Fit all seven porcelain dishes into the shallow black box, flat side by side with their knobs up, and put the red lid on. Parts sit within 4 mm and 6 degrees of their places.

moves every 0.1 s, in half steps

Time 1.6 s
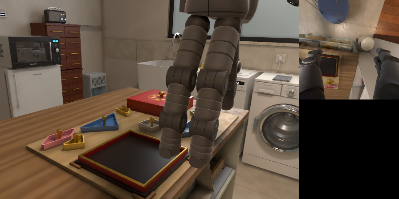C516 R519523314500600500450500414152t500408677i515590678m485590678e561411412

R502498498t500501500i500499500m500499500
R504500507500496500500t500509500i500491500m500491500
R507504523500490500500t500512500i500488500m500488500
R511506543500484500500t500511500i500489500m500489500
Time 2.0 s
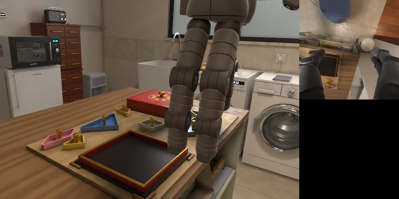C516 R520524317500600500454500411139t500418677i515580679m485580679e562411415

R513508561500478500500t500509499i500490499m500490499
R519512576500474500500t500507500i500489500m500489500e527498568
R522514589500472500500t500506500i500489500m500489500e534498579
R524514597500474500500t500506500i500489500m500489500e537502586
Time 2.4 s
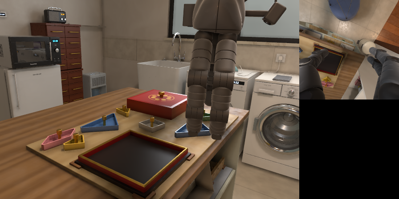C516 R524527336500600500473500404118t500427677i515568678m485568678e568411429

R522516602502474500500t500507500i500489500m500489500e542506587
R522518602502472500500t500507500i500489500m500489500e545506582
R524516599502474500500t500508500i500489500m500489500e549506581
R522516598502474500500t500508500i500488500m500488500e550508579
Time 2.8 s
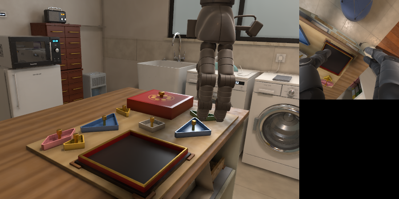C516 R529531359500600500494500400096t500436677i515555678m485555678e579412449

R521516596502474500500t500509500i500488500m500488500e552510577
R522516600502474500500t500509500i500488500m500488500e556512576
R522516600502474500500t500509500i500488500m500488500e557512573
R522516598502472500500t500509500i500488500m500488500e559514571
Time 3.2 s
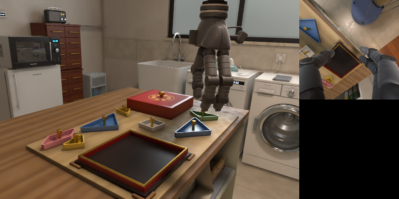C516 R533534379500600500512500401075t500445677i515542678m485542678e592415466

R524516597502472500500t500510500i500488500m500488500e562516568
R522518598502474500500t500511500i500487500m500487500e564518566
R522516598502474500500t500512500i500487500m500487500e563520562
R522516600502474500500t500512500i500488500m500488500e567520561
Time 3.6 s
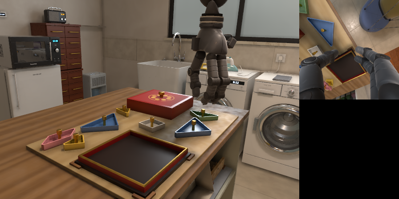C516 R539539405500600499535499406044t500459677i515526678m485526678e606418480

R522516600502474500500t500513500i500494500m500494500e568522557
R522516600502474500500t500513500i500495500m500495500e569524552
R522516598502474502500t500513500e570524550
R522516598502472502500t500502499i500497499m500497499e568524547
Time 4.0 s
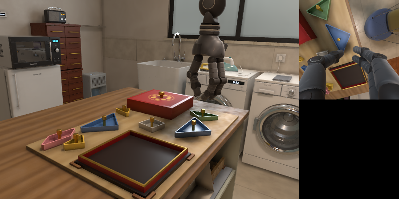C516 R544543427500600499554500416023t500474677i515520678m485520678e623423492

R522516600502472500500t500505498i500495498m500495498e567526543
R522516600502474500500t500503499i500499499m500499499e566528539
R522516598502474500500t500509498i500496499m500496499e563528535
R522514598502472502500t500511497i500494498m500494498e560526530
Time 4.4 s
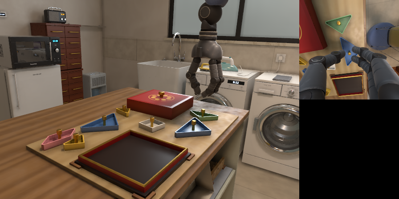C516 R549548450500600499570499429014t500480675i515516677m485516677e638429501

R521516596502472502500t500512496i500492497m500492497e562526529
R519514586502474500500t500497502i500504501m500504501
R516510572504474499500
R512506555504476501500
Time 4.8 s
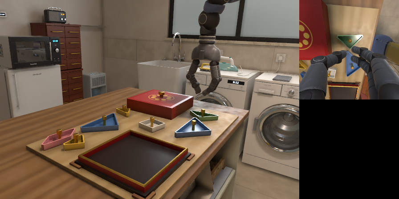C516 R553551469500600499583500445014t500480676i515517677m485517677e649434506

R509504539502482502500t500497501
R505500521502490500500
hold
hold
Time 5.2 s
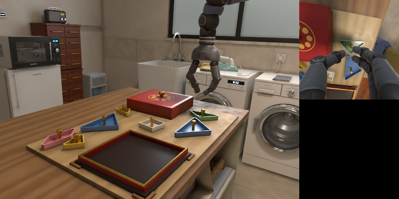C516 R554552474500600500587500451017t500479676i515519678m485519678e652436507

hold
R502498498
hold
hold
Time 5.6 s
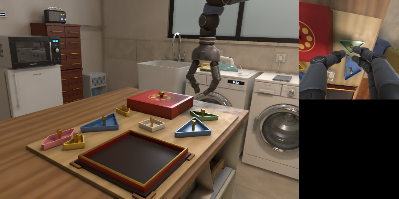C516 R554552474500600500587500451017t500479676i515519678m485519678e652436507

R501494494
hold
hold
hold
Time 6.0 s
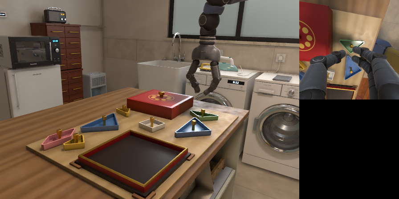C516 R554551473500600500587500451017t500479676i515519678m485519678e652435507

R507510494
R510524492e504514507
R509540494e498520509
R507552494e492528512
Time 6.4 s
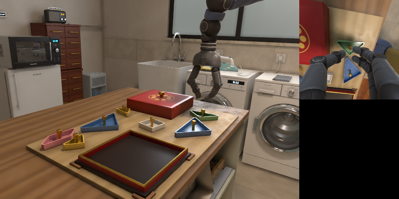C516 R555557472500600500587500450017t500479676i515519678m485519678e652437508

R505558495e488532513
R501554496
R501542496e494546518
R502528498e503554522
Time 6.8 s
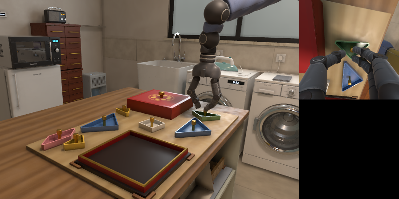C516 R556568472501600500587499451017t500479676i515518675m485519678e649444510

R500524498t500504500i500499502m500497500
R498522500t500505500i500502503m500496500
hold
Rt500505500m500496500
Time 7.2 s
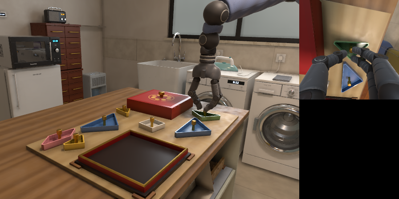C516 R556569472502600500587499450010t500484676i515517673m485515678e648447511

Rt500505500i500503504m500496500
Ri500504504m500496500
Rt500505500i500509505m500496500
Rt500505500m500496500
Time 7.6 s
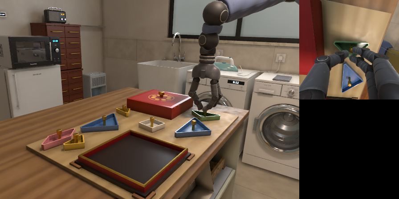C516 R556569472502600500587499450003t500489676i515518673m485511678e648447511

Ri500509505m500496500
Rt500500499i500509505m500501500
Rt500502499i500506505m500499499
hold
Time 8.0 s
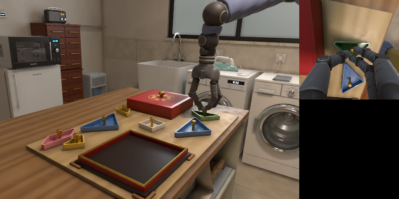C516 R555571472501600500587499451002t500492676i515524676m485509677e648447511

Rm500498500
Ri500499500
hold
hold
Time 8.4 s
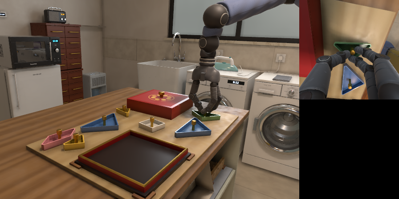C516 R555571472500600500587500451002t500492676i515525677m485508678e649448512

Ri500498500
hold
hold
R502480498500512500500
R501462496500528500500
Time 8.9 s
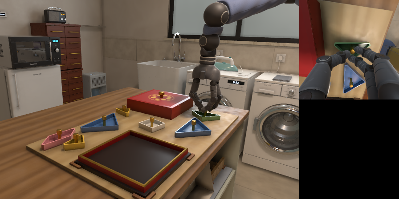C516 R555569472500600500583500445001t500493676i515524678m485508678e649448512

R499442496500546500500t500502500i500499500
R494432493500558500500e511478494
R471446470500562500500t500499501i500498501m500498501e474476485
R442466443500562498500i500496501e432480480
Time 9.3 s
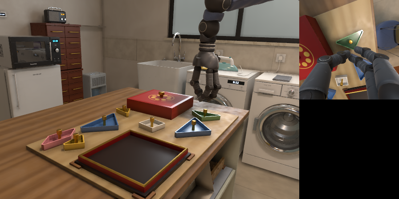C516 R551557468499600500552500414000t500493676i515523678m485508678e649443510

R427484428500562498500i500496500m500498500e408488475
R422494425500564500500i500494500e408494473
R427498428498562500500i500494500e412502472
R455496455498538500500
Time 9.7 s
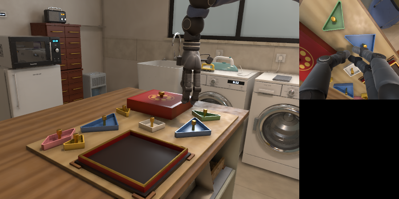C516 R534556453501600499509499400000t500492677i515517678m485507678e628440503

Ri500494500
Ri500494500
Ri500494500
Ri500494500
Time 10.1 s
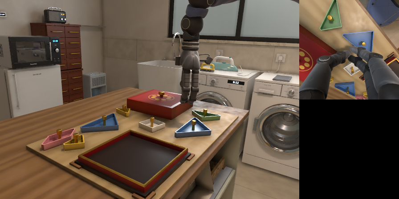C516 R534556453500600499507499400000t500492677i515511679m485507678e626440503

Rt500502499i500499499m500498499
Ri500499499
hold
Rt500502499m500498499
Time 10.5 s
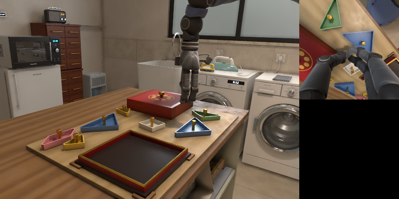C516 R534556452500600499507499400000t500493676i515509678m485506678e626440503

hold
Rt500502499
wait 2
Rt500498500i500503500m500502500
Rt500491500i500507500m500509500
Rt500487500i500510500m500513500
hold
